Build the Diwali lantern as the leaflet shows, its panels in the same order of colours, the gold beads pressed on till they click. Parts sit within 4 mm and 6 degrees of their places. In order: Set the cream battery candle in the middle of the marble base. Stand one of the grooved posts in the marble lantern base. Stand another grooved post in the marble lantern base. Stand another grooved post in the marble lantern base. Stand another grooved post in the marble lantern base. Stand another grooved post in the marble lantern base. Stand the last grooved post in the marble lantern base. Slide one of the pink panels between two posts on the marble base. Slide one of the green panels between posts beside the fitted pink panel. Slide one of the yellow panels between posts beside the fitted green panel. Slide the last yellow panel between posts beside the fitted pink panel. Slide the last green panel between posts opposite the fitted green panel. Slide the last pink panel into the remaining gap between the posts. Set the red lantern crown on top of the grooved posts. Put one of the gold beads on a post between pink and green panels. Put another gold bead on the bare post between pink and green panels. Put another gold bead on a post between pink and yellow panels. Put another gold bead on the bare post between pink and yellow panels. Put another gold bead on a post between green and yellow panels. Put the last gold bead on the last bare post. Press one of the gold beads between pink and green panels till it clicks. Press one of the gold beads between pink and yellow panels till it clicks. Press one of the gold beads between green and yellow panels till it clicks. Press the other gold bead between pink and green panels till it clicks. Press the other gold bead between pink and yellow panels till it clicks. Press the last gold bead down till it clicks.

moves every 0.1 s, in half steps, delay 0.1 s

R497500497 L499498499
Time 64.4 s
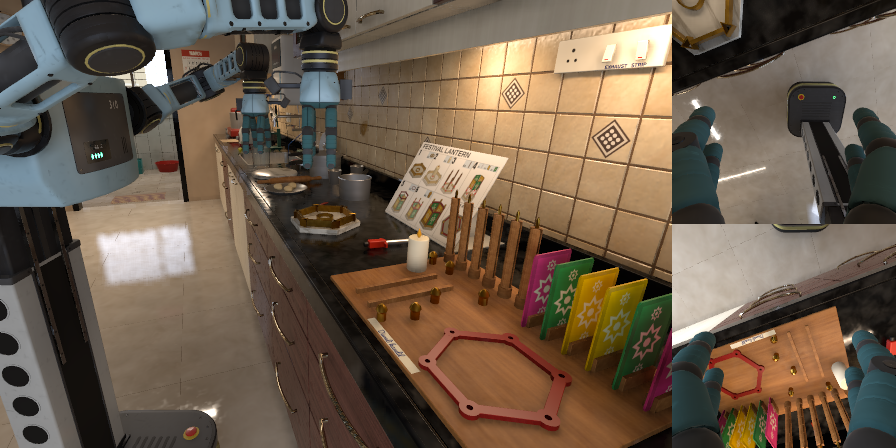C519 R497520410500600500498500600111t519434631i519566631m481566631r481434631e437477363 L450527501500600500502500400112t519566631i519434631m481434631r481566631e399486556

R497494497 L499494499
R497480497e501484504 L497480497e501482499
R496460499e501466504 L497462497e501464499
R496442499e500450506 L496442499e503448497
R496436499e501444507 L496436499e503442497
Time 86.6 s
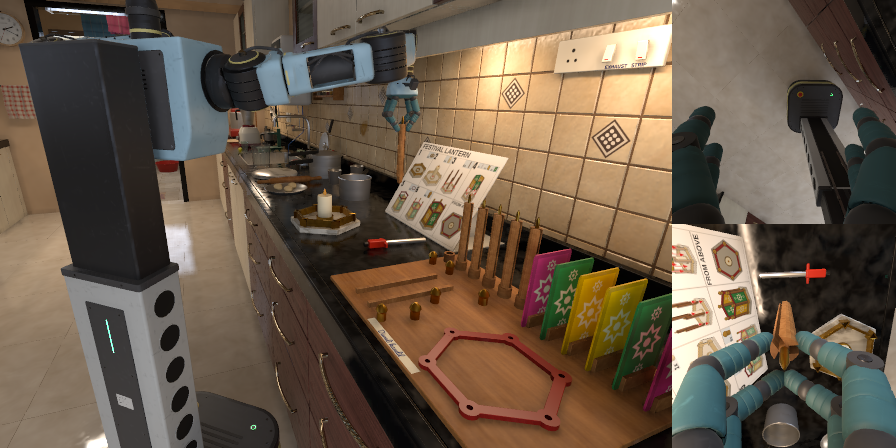C519 R550515524502600499403501475015t518485630i519516630m481506627r481494626e527476455 L371511560500600500594500467112t519566631i519434631m481434631r481566631e301470531

R366544618501464501500e468488600
R362554611501464501500
R361562603501464501500
R358568598501464501500
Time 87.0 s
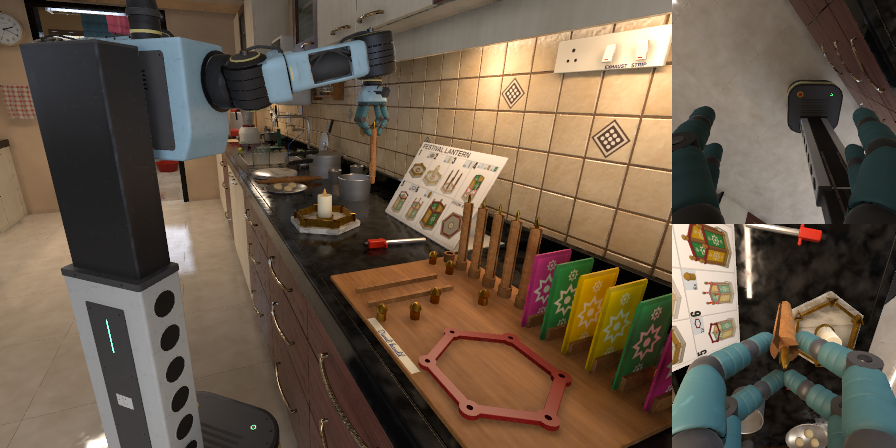C519 R531520544502600498410501457015t518485630i519516630m481506627r481494626e523474471 L371511560500600500594500467112t519566631i519434631m481434631r481566631e301470531

R357570596501464501500
R358572595501464501500
R358572595501464501500
R361572592503464503500
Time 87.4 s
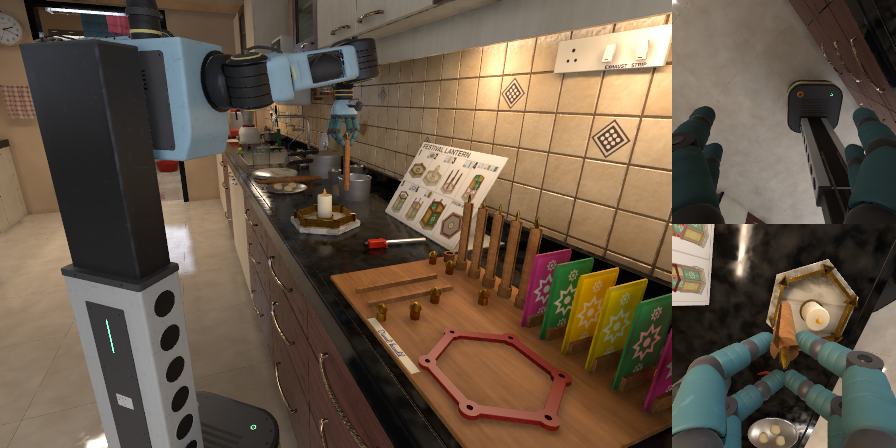C519 R507532562502600498421500439015t518485630i519516630m481506627r481494626e515476486 L370511560500600500594500467112t519566631i519434631m481434631r481566631e301470531

R373566584503468503500
R390556570504472501500
R426536547503482500500
R459520523
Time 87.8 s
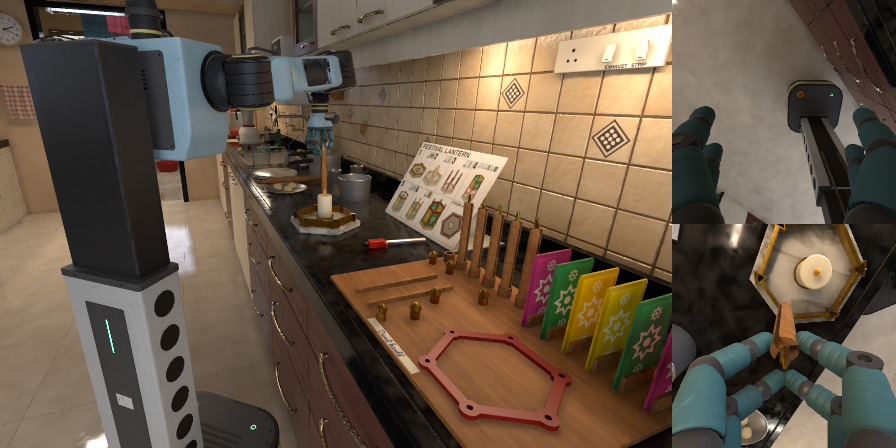C519 R487542576501600498433499426015t518485630i519516630m481506627r481494626e502481501 L370511560500600500594500467112t519566631i519434631m481434631r481566631e300470531

hold
hold
hold
hold
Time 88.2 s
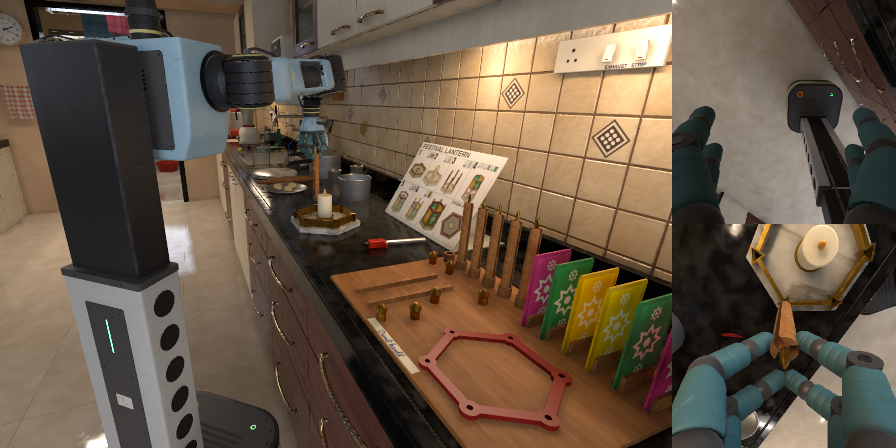C519 R482545579501600499436500423015t518485630i519516630m481506627r481494626e498483504 L370511560500600500594500467112t519566631i519434631m481434631r481566631e300470531

Rt501514495
hold
hold
R503498497
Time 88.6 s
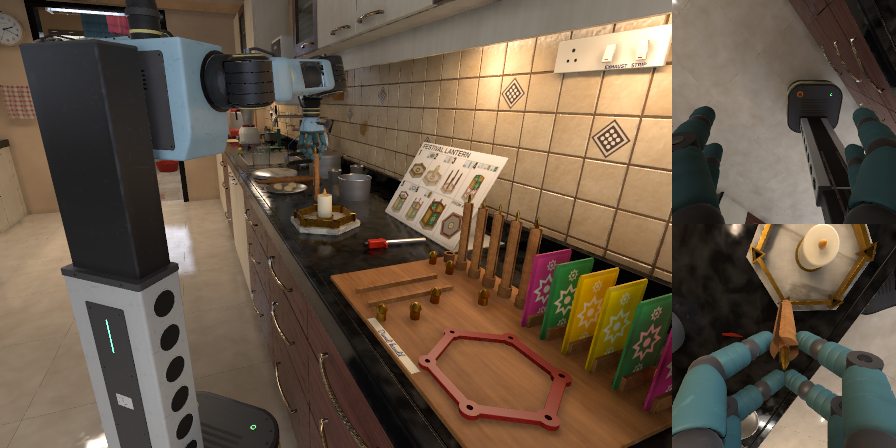C519 R482545579501600499436500423015t519485630i519516630m481506627r481494626e498483504 L370511560500600500594500467112t519566631i519434631m481434631r481566631e300470531

hold
hold
hold
R500514494504502501500
R500528492506504503500
